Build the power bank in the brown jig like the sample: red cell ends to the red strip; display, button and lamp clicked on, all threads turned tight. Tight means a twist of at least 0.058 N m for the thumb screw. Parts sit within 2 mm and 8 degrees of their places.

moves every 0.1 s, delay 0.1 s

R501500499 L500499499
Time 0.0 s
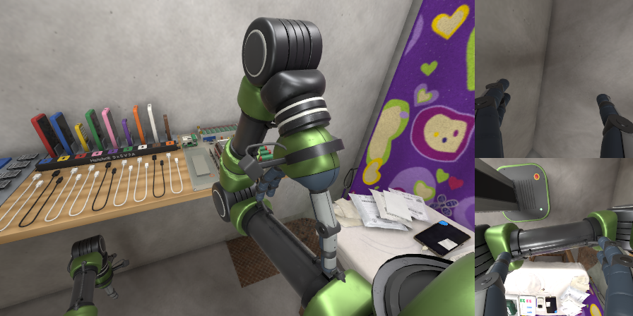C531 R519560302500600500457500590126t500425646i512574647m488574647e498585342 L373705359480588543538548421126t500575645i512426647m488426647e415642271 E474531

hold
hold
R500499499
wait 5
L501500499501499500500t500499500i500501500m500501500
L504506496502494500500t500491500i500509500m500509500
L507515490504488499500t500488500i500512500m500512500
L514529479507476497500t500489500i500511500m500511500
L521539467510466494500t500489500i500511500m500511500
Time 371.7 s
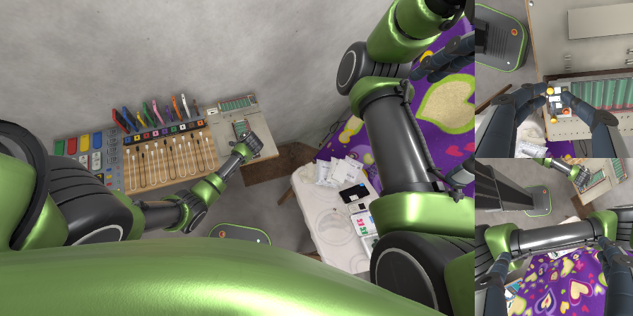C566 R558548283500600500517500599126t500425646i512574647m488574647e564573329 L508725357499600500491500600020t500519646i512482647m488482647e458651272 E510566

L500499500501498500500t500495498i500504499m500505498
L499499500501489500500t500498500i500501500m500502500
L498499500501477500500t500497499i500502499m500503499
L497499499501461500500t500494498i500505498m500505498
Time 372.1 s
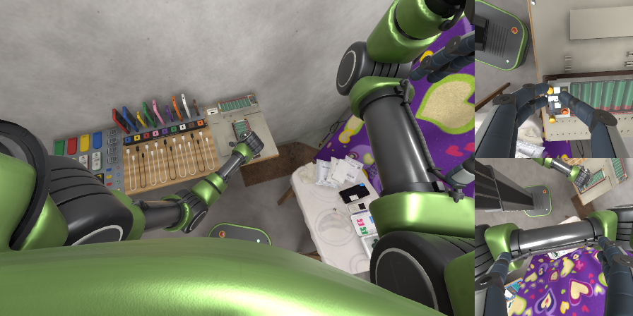C566 R558548283500600500517500599126t500425646i512574647m488574647e564573329 L508724357499600501475499597013t500515644i512485646m488485646e460651273 E510566

L496499498501449501500t500500501i500501500m500501500
L496500497501440501500t500499500i500501500m500501500
L497500496500435501500t500504502i500498502m500497502
L497500496500433501500m500498501
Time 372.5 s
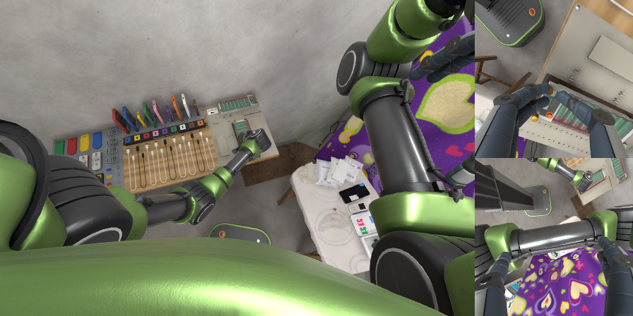C566 R558548284500600500517500599126t500425646i512574647m488574647e564573329 L507725357498600500425498566011t500514645i512486646m488486646e467648281 E510566

L498500495500432501500
L498500495500432501500
L499501495500432500500
L500500496500432500500
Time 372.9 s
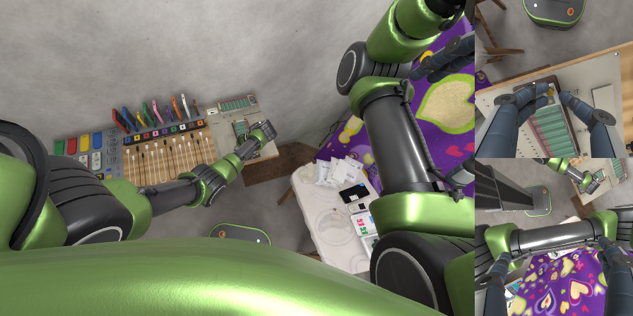C566 R558548283500600500517500599126t500425646i512574647m488574647e564573328 L507725355498600499400498492015t500516646i512485647m488485647e475641292 E510566

L500499496500432500500
L501498497499432500500
L501499497499432500500
L502499498499432500500
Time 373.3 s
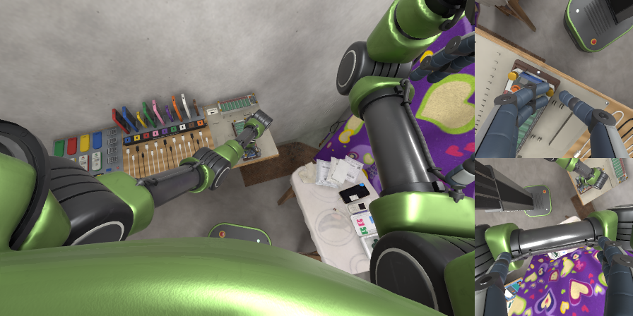C566 R558548283500600500517500599126t500425646i512574647m488574647e564573328 L507726354500600498436499423015t500516646i512485647m488485647e476635302 E510566

L502499497500432500500
L502498498500432500500
L502498498500432500500
L502498499499432500500
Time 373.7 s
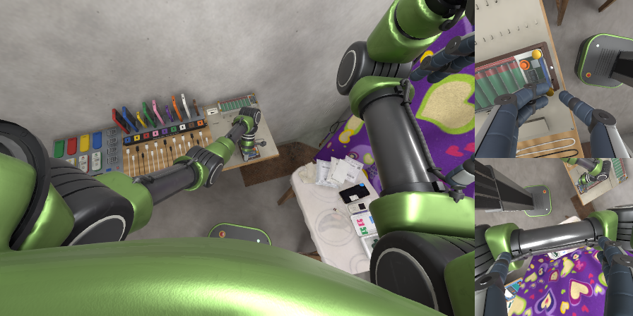C566 R558548283500600500517500599126t500425646i512574647m488574647e564573328 L509726354500600499520499402015t500516646i512485647m488485647e469638300 E510566

L502499499499432499500
L502499500500432499500
L501499501500432499500
L501499501500432499500
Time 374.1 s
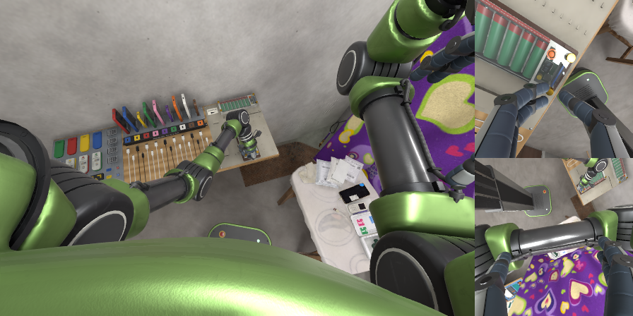C566 R558548283500600500517500599126t500425646i512574647m488574647e564573328 L510725355501600499578499438015t500516646i512485647m488485647e461645290 E510566

L500499502500431499500
L500499502501431499500
L501499502501432499500
L500501501501435500500
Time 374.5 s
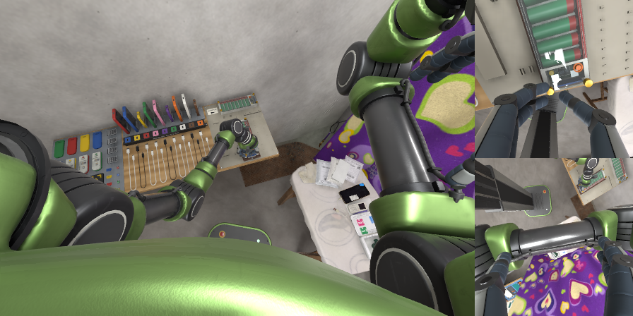C566 R558548283500600500517500599126t500425646i512574647m488574647e564573328 L510725356502600500599498514015t500516646i512485647m488485647e455651277 E510566

L499504501500439500500
L498506500500449501500
L498506499500461501500
L499503499500476501500
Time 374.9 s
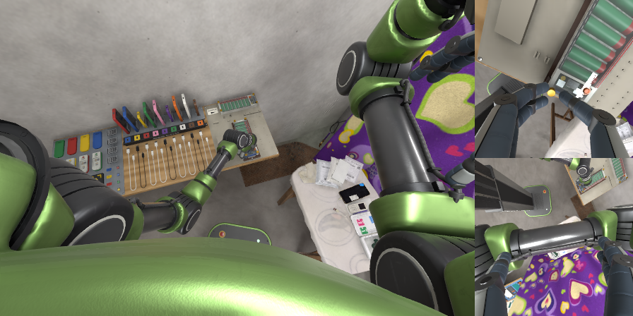C566 R558548284500600500517500599126t500425646i512574647m488574647e564573329 L509727356501600500572500570015t500516646i512485647m488485647e454652271 E510566

hold
hold
L499500499
hold
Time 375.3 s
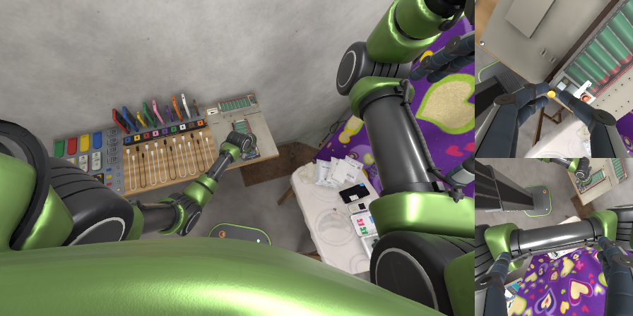C566 R558548283500600500517500599126t500425646i512574647m488574647e564573329 L509728356500600500564500577015t500516646i512485647m488485647e454652270 E510566

hold
hold
hold
L500500498t500495500i500506500m500505500
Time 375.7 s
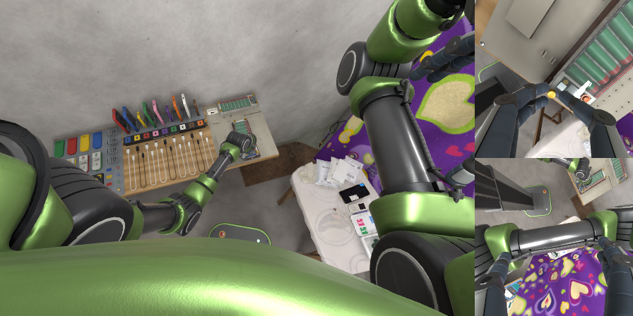C566 R558548283500600500517500599126t500425646i512574647m488574647e564573329 L509728356500600500564500577015t500516646i512485647m488485647e454652270 E510566

L500501498
Lt500494500i500506500m500505500
L500501499501501500500t500494500m500505500
L501500500501504500500t500499500i500501499m500505500
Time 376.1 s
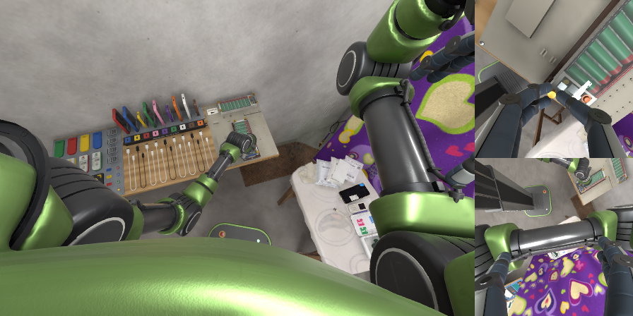C566 R558548283500600500517500599126t500425646i512574647m488574647e564573329 L509728356500600500564500577004t500511646i512489648m488490647e454652270 E510566

L501500500501508499500m500505500
L502500499500517499500t500496498i500505498m500501499
L502499499501526499500t500492497i500508498m500503498
L502499499501538499500t500491496i500510497m500504497
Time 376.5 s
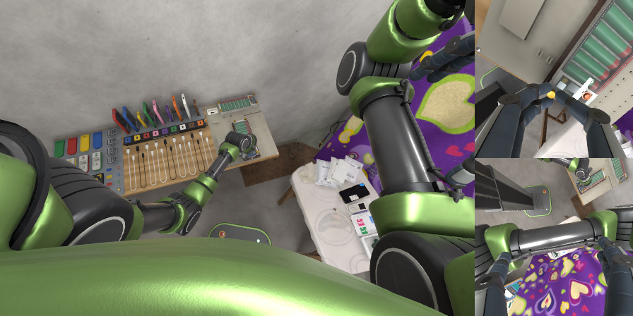C566 R558548284500600500517500599126t500425646i512574647m488574647e564573329 L510728356501600501579499561001t500509645i512489647m488493646e454652271 E510566

L502499498501548499500t500492497m500504498
L501498497500557499500i500510496
L501498497500561499500m500502499
L500499497500563499500t500492496
